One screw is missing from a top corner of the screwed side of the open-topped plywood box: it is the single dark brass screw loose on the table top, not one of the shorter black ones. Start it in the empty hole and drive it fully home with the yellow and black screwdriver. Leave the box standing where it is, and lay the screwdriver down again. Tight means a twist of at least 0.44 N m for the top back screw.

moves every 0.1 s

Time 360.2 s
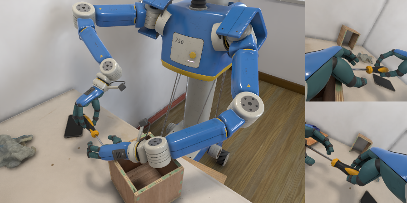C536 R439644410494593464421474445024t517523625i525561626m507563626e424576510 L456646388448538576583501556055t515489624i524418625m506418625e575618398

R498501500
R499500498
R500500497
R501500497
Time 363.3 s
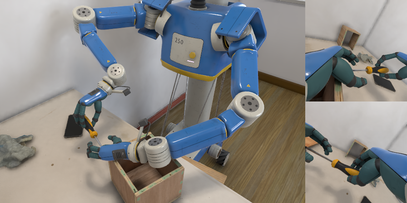C536 R438645411480587456425457449024t516523625i525561626m507563626e424579508 L456646388447538576583501556055t515489624i524418625m506418625e576618398

L502497501
R500499500 L502487501
R497499505 L502472500
R495498512 L502459500
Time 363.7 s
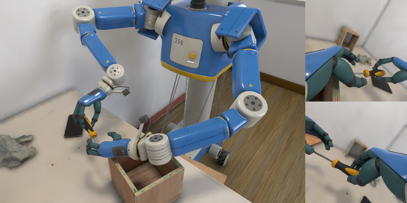C536 R437645412480588456425458449024t516523625i525561626m507563626e424579509 L456639387447535577582500557055t515489624i524418625m506418625e577616397

R493501521501499498500 L506453499e508475490
R496505527503498496500 L510453498e512472490
R507513527505496492500 L514456494
R520521525508495489500e497498512 L517459492
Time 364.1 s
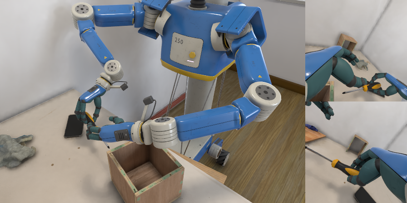C536 R438650422489591460424467444024t516523625i525561626m507563626e421578518 L460621386447535577582500557055t515489624i524418625m506418625e583605393

R527524520509494487500 L518466492
R528525517509494487500 L518470493
R524527515508495489500 L516475494
R518528511506496492500 L513478495
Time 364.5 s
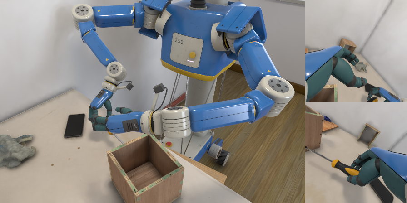C536 R449661429507596471425486435024t516523625i525561626m507563626e421580520 L467609382447535577582500557055t515489624i524418625m506418625e589599391

R511528507503498495500e501514495 L510483496
R505526503501499498500 L507487497
R501522502 L504492499
R500518501
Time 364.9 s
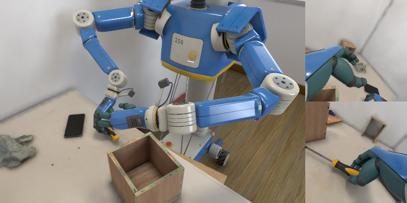C536 R451672430511596473426490434024t516523625i525561626m507563626e421586518 L469605381447534577582500557055t515489624i524418625m506418625e591596391

R500513501
R501509501
hold
hold
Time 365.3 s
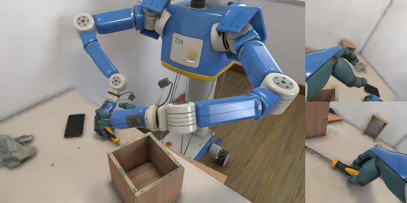C536 R451675430511596473426490434024t516523625i525561626m507563626e422589518 L469605381447534577582500557055t515489624i524418625m506418625e591596391

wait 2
R500499500
R500500500
hold
R500501501t501511498i499494498m500496499
Rt501500500i500499500m500499500
Rt500498500i500502500m500502500
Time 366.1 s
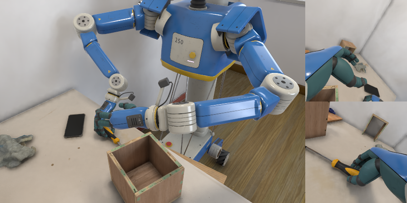C536 R451675430511596473426490434026t516522625i525562626m507563626e422590518 L469605381447534577582500557055t515489624i524418625m506418625e591596391

Rt500496500i500504500m500504500
Rt499491499i501515499m500512499
Rt499485499i499521499m500518499
Rt500493500i499515500m500514500 L501498501
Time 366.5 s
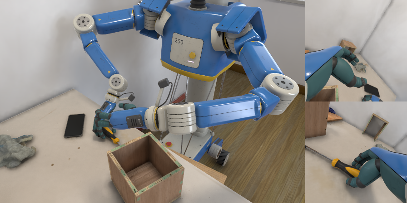C536 R451676430511596473426490434048t515513624i525576626m507575625e422590518 L469605381447534577582500557055t515489624i524418625m506418625e591596391

Rt500499500i499506500m500507500
hold
R500498500
hold
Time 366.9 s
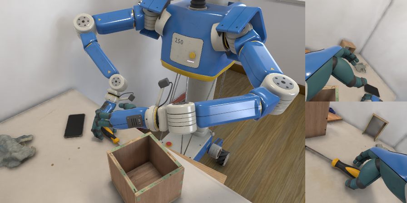C536 R451676430511596473426490434056t515511624i524582626m507582625e422590518 L469605381447534577582500557055t515489624i524418625m506418625e591596391

hold
hold
hold
R501498501
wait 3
R500495501
R500488501e500489498
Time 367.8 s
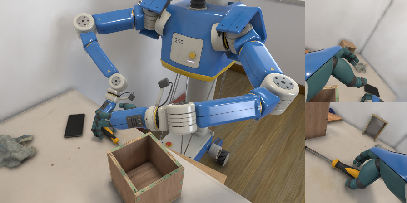C536 R451675430511596473426490434056t515511624i524582626m507582625e422589518 L469605381447534577582500557055t515489624i524418625m506418625e591596391

R500478501e499484501
R500468500e498478503
R499462499
R496459497
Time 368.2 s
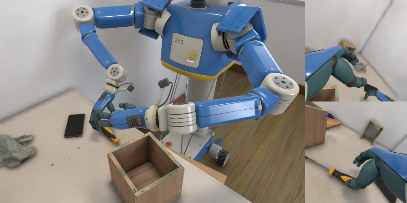C536 R450662430511596473426490434056t515511624i524582626m507582625e421581519 L469605381447534577582500557055t515489624i524418625m506418625e591596391

R493461497
R492465495e500475507
R491470495
R492475495
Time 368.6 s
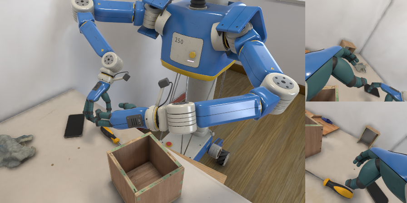C536 R447649427511596473426490434056t515511624i524582626m507582625e421571522 L469605381447534577582500557055t515489624i524418625m506418625e591596391

R494482497
hold
hold
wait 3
R501498502
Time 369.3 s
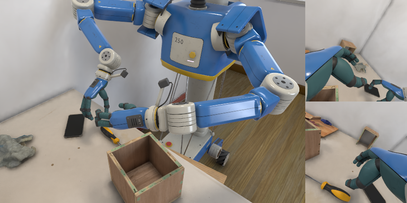C536 R446646427511596473426490434056t515511624i524582626m507582625e421569523 L469605381447534577582500557055t515489624i524418625m506418625e591596391

hold
hold
R500498501
hold
